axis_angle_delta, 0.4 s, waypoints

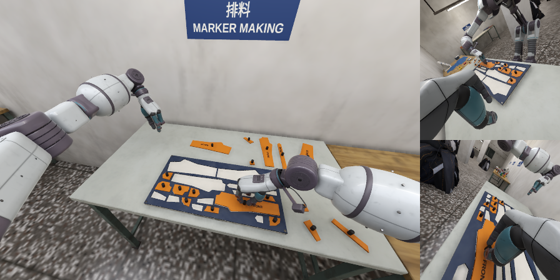R 539 -63 47, 1 7 -100, 15 99 7, 1, tips 21 42 153, 24 72 155, 9 55 81. L 786 424 174, -4 -6 -100, 43 90 -7, 13, tips 21 -35 154, 23 -81 155, 9 -54 92. Base. Camera 220 17 604, 76 15 -63, 20 -98 0

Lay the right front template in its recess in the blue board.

right position: 0.0 0.0 -0.5; rotation: 1.00 0.05 0.02 0.8; gripper: 0.0; thumb: 0.1 0.7 -0.2; index: 0.1 -0.7 -0.2; middle: 0.0 0.0 0.0
left position: 0.0 0.0 0.0; rotation: -0.83 -0.14 -0.53 0.5; thumb: 0.0 0.0 0.0; index: 0.0 0.0 0.0; middle: -0.1 0.0 0.0
base: -0.1 -0.1 0.0
